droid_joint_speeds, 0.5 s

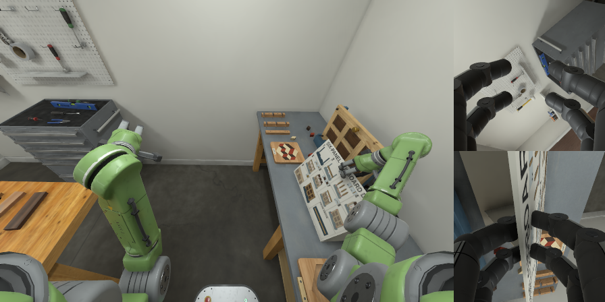R joints 45 28 48 35 69 -133 -78, 548 -540 261, 30 17 -94, 0 98 18, 0, tips 19 -5 146, 18 7 146, -18 5 145, -18 -7 146. L joints 1 -24 73 115 18 -122 13, 488 303 520, 82 41 -39, -55 39 -74, 34, tips 18 25 146, 18 -25 146, -18 -25 147, -18 25 147. Torso joints 848. Base. Head 0 45. Camera 115 -2 837, 71 0 -71, 0 -100 0

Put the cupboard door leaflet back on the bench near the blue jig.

[0.11, 0.36, -0.35, -0.24, 0.06, 0.11, -0.18, 1.00, -0.002, 0.000, -0.002, 0.002, -0.001, -0.002, 0.000, 0.000, 0.000, 0.000, 0.000, 0.000, 0.00, 0.00, 0.00, 0.00, 0.00, 0.00, 0.00, 0.73, 0.000, 0.000, 0.000, 0.000, 0.000, 0.000, 0.000, 0.000, 0.000, 0.000, 0.000, 0.000, 0.000, 0.000, 0.000, 0.000, 0.00, 0.00]
